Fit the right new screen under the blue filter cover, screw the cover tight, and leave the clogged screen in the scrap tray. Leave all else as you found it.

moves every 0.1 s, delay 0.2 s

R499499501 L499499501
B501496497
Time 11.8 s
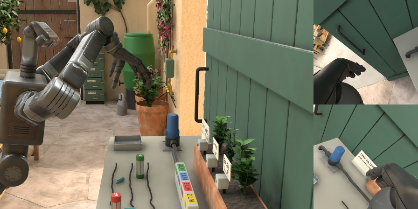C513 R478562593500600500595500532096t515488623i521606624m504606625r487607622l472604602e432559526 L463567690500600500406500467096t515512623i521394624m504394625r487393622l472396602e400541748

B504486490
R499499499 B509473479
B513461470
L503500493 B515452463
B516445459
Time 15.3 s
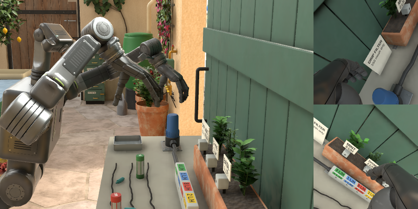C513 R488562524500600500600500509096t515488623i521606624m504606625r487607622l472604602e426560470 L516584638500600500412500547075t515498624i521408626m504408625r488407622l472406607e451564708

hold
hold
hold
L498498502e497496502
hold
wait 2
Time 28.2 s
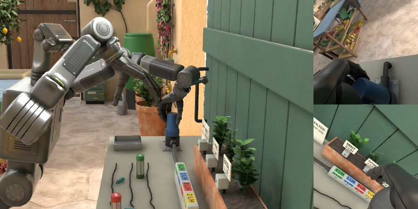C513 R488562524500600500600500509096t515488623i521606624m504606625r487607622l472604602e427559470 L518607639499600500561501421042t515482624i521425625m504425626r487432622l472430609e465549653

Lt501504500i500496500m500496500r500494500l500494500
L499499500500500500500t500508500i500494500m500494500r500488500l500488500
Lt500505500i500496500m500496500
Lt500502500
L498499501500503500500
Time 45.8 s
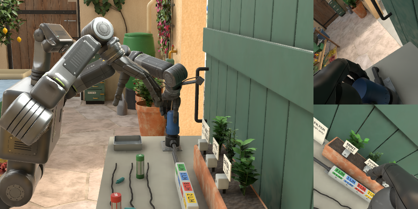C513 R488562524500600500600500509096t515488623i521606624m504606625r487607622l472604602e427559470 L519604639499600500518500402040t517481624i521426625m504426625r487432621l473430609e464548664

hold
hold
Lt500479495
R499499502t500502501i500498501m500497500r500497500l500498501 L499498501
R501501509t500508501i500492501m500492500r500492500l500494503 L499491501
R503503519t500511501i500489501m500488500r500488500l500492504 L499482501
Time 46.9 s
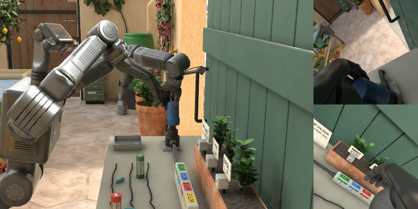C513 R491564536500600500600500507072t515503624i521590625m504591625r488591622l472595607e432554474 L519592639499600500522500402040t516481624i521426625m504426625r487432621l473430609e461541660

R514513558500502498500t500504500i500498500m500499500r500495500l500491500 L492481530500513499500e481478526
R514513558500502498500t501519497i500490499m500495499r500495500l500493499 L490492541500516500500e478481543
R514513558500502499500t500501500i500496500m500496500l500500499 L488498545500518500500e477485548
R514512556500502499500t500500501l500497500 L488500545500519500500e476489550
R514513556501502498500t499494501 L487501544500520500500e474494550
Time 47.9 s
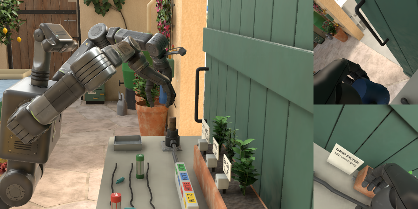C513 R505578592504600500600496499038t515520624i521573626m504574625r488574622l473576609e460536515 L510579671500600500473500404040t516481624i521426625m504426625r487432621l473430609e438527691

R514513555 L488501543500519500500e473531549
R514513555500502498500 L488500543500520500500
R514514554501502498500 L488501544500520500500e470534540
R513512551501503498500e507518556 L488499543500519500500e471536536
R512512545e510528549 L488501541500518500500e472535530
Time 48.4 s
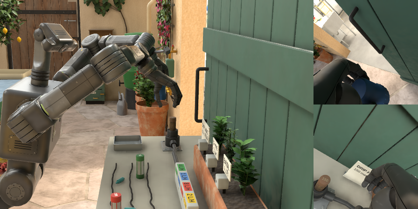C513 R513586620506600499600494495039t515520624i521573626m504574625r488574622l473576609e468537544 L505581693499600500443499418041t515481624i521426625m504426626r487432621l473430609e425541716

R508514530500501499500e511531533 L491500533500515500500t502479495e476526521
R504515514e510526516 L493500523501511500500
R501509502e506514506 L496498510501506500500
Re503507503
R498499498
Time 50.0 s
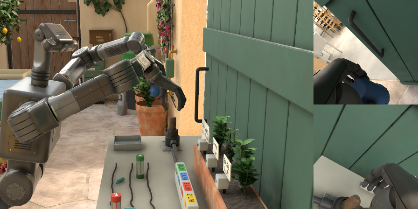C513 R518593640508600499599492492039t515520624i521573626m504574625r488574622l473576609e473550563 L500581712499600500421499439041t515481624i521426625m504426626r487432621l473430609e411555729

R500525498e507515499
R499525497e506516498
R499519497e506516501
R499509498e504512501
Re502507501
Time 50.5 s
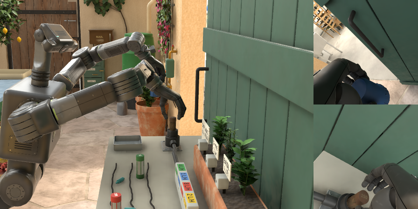C513 R518604639508600499599492491039t515520624i521573626m504574625r488574622l473576609e476557562 L500581712499600500421499439041t515481624i521426625m504426626r487432621l473430609e411555729

hold
Rt500503500i500497500m500497500r500497500l500497500
Rt500505500i500494500m500495500r500495500l500495500
Rm500495500r500495500l500495500
Rt500504500i500494500m500495500r500495500l500495500
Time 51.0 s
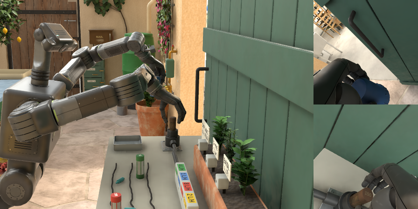C513 R518607639508600500599492491037t515521624i521573626m504573625r488573622l472575609e478560562 L500581712499600500421499439041t515481624i521426625m504426626r487432621l473430609e411555729

Rt500504500i500494500m500495500r500495500l500495500
Rt500504500i500494500m500495500r500495500l500495500
Rt500504500i500499500m500495500r500495500l500495500
Rt500501500i500497499m500499500r500494500l500494500
Rt501512496i500491497m500497498r500495500l500495500
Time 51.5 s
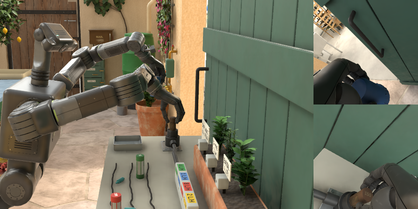C513 R518607639508600500599492491024t515527624i521565626m504565626r488565622l472566609e477560562 L500581712499600500421499439041t515481624i521426625m504426626r487432621l473430609e411555729

Rt502523492i499485495m500494497
Rt503526491i499483495m500493497
Rm500493497
Rt503526491i499482494m501492497r500499500l500499500
Rt503526490
Rt503527490m501491497
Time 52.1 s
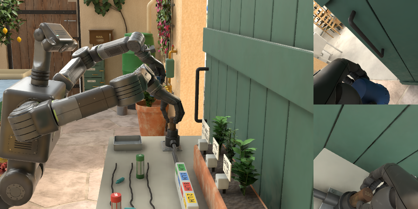C513 R518607639508600500599492491020t515529624i521564626m504564625r488558622l472560609e477560562 L500581712499600500421499439041t515481624i521426625m504426626r487432621l473430609e411555729

Ri499481493
R500495499t503528489
R499489499t503529489m500491496
R499481499i498481493
R499473499
R497467499
R495463499
R485469499
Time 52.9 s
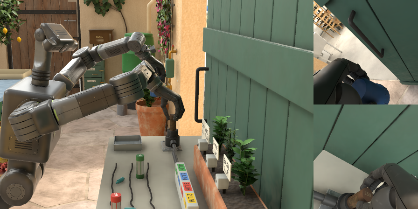C513 R518602639507600499599493491020t515529624i521564626m504564625r488557622l472559609e477558562 L500581712499600500421499439041t515481624i521426625m504426626r487432621l473430609e411555729

R473486500
R461501502
R452508502e495490501
R447509502e491484505
R445508502e490484508 Lt503479495i499512498
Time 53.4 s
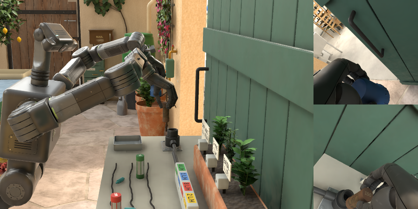C513 R509592640508600500599492491020t515529624i521564626m504564625r488557622l472559609e474551562 L500581712499600500421499439041t515481624i521426625m504426626r487432621l473430609e411555729

R444509502e487482511
R445509503e486483514
R451513502
R462518501 Lt500479496i500513498
R475522500
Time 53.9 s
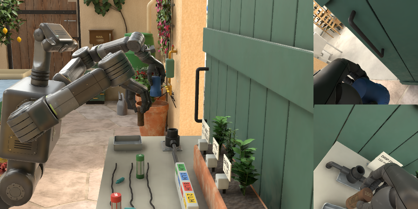C513 R482597641509600500599492491020t515529624i521564626m504564625r488557622l472559609e469543565 L500581712499600500421499439040t517481624i520425625m503426626r487432621l473430609e411555729

R487521500
R496515499
hold
R499501499
Lt499479495
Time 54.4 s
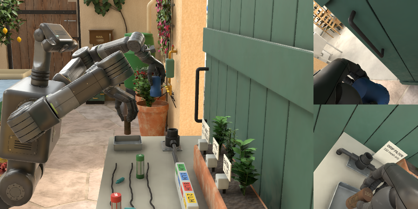C513 R471606641508600500599492491020t515529624i521564626m504564625r488557622l472559609e468545570 L500581712499600500421499439040t517481625i521426626m503426626r487432621l473430609e412555729

hold
R499499498t503527489
R499499494t503525491i499483494m501492497
R499501490t502523492
R500509489t502522493i499484495m501493498
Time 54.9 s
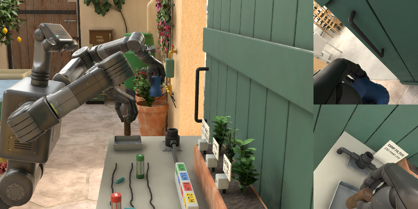C513 R471607641508600500599492491020t515529624i521564626m504564625r488557622l472559609e468545570 L500581712499600500421499439040t516481624i521426626m503425626r487432621l473430609e412555729

R500517490t502521493i500485495
R499519494t502520493
R498518498m500493497
R499514500t502519494
R499510499t501515496i499489497m500495498e504512505
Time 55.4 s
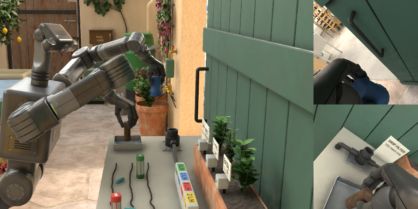C513 R471612637508600500599492491020t515529624i522564626m504564626r488557622l472559609e470547568 L500581712499600500421499439040t516481624i521426626m503425626r487432621l473430609e412555729

Rt500505499i499497499m500499500e504510502
Rt500500499i500501500m500501500r500501500l500501500
R499499499t500499500i500502500m500502500r500502500l500502500
Rt500499500i500502500m501502500r500503500l500503500
Rt500498500i500502500m501502500r500503500l500503500
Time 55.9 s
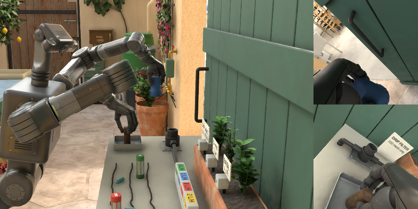C513 R471617637508600500599492491023t514527624i522565626m504565626r488558622l472559609e472551569 L500581712499600500421499439040t516481624i521426626m503425626r487432621l473430609e412555729

Rt500495500i500506500m500505500r500507500l500507500
Rt501492500i500508500m500508500r500511500l500511500
Rt501494500i499506499r500511500l500512500
Rr500509500l500509500
hold
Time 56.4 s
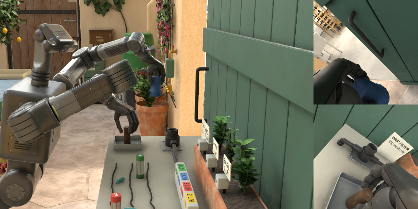C513 R471617638508600500599492491032t514523624i522570626m505569626r488564622l472566609e472551569 L500581712499600500421499439040t516481624i521426626m503425626r487432621l473430609e412555729

Rm499500499
hold
hold
Rt500501500
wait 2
R499490499t500499500i500501500m500501500r500501500l501501500
R500480498
R500467496
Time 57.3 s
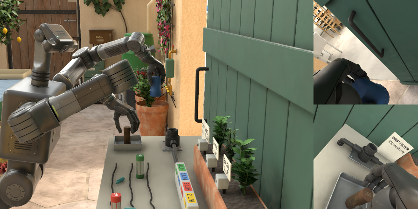C513 R471617638508600500599492491040t515519624i521574625m504574625r488575622l472577609e472551569 L500581712499600500421499439040t516481624i521426626m503425626r487432621l473430609e412555729

R501461490e490474486
R505469476e491472474
R509482461500501500500e497480461
R513493449500502500500
R515497443500502500500
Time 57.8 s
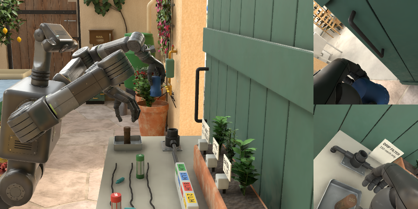C513 R472603634508600500599492491042t515519624i521575625m504575625r488576622l473578609e469542562 L500581712499600500421499439040t516481624i521426626m503425626r487432621l473430609e411555729

R515499441499502500500
R514499441499502500500
R514498442500502500500
R514498441500502500500
R514499441500502500500
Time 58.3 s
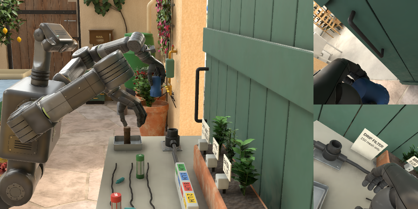C513 R480602607508600499599492488042t515518624i521575625m504575625r488576622l473578609e470541535 L500581712499600500421499439040t516481624i521426626m503425626r487432621l473430609e411555729

R513500441499502500500e479513439
R510500441499502500500
R507499440499502500500
R505499439500503500500
R502499439
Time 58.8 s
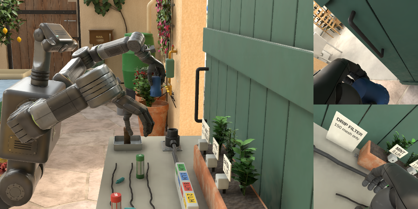C513 R487602578508600499599492485042t515518624i521575625m504575625r488576622l473578609e462548503 L500581712499600500421499439040t516481624i521426626m503425626r487432621l473430609e411555729

R499500440500502499500
R496500440500502499500
R493501440499503500500
R491501440
R488501440499502500500
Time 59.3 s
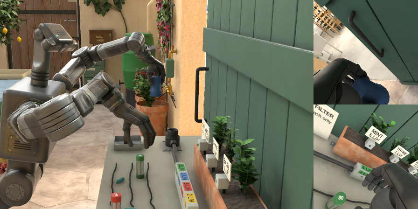C513 R488602548508600499598492481042t515518624i521575625m504575625r488576622l473578609e441563476 L500581712499600500421499439040t516481624i521426626m503425626r487432621l473430609e411555729

R486500441500502500500
R486501442500502500500
R486501442500502500500
R486502442499502500500e449536499
R487501442499502500500e457535503
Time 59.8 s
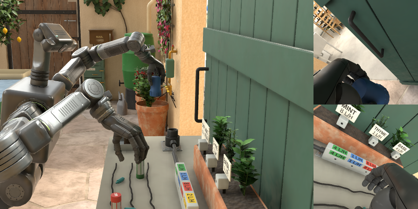C513 R483603519508600499597492478042t515518624i521575625m504575625r488576622l473578609e412582463 L500581712499600500421499439040t516481624i521426626m503425626r487432621l473430609e411555729

R488502446500502500500
R489504453500502500500
R492508469
R496511484
R499508495
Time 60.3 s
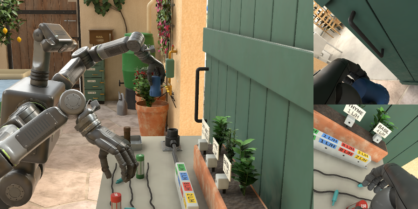C513 R477604491508600499596492475042t515518624i521575625m504575625r488576622l473578609e391598464 L499581712499600500421499439040t516481624i521426626m503425626r487432621l473430609e411555729

hold
hold
hold
hold
hold
R501500502
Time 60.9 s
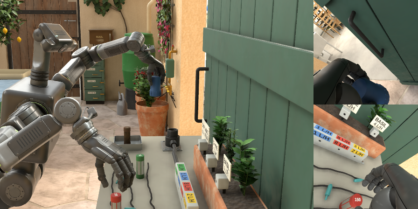C513 R476608487508600498596492474042t515518624i521575625m504575625r488576622l473578609e387600465 L499581712499600500421500439040t516481624i521426626m503425626r487432621l473430609e411555729

hold
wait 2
R500504500t500502500i500498500m500498500r500498500l500498500
R500510499t500504500m500499500
R500517498t500501500i500499500m500499500e491507503
R500521497t500504500i500498500m500499500e489509504
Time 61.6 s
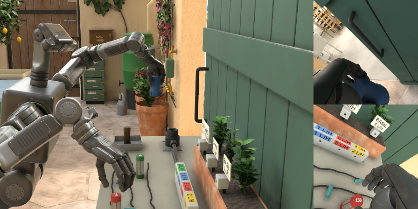C513 R477608488508600498596492474042t515519624i521575625m504575625r488576622l473577609e387600465 L499581712499600500421500439040t516481624i521426626m503425626r487432621l473430609e411555729

R500520498t500499500i500499500e491507504
R500514499e493504503
R499508500i500501500
hold
hold
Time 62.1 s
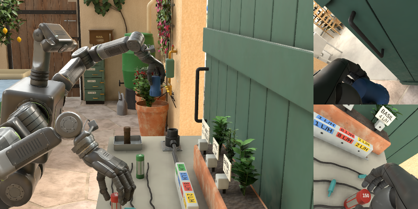C513 R477617486508600498596492474037t515521624i521573625m504573625r488574622l473576609e383603466 L499581712499600500421500439040t516481624i521426626m503425626r487432621l473430609e411555729

Rt500502500i500498500m500498500r500497500l500498500
Rt500504500i500496500m500496500r500495500l500496500
Rt500504500i500496500r500495500l500496500
Rt500504500i500496500m500496500r500495500l500495500
Rt500503500i500496500m500496500r500495500l500495500
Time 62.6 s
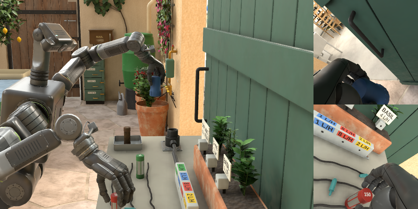C513 R477618487508600498596492474033t515523624i521571625m504570625r488570622l473573609e382603467 L499581712499600500421500439040t516481624i521426626m503425626r487432621l473430609e411555729

Rt500503500i500496500m500496500r500495500l500495500
Rt500504500i500496500m500496500r500494500l500495500
Ri500496500m500496500r500494500l500495500
Rt500499500i500501500m500496500r500494500l500495500
Rt500503499i500499499m501500500r500499500l500497500
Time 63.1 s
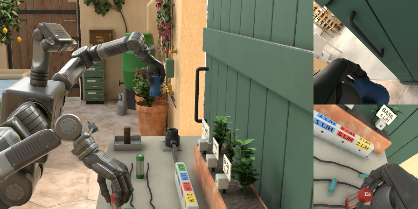C513 R477618487508600498596492474024t515527624i521566625m504565625r488562622l473565609e382603467 L499581712499600500421500439040t516481624i521426626m503425626r487432621l473430609e411555729

Rt501510498i500495499m500500499l500499500
Rt501514497i500493499m500499499
Rm500497499
Ri499492498m500495499r500499500l500499500
Rt501512497i499491498
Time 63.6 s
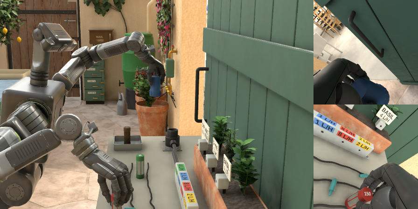C513 R477618487508600498596492474022t515529624i521566626m504565625r488560622l472561609e382603467 L499581712499600500421500439040t516481624i521426626m503425626r487432621l473430609e411555729

hold
Rt501513497
Ri500491497 Lt502479495i500513497m501508498
R500495500t501514496
R500487500
R501473500t501515496
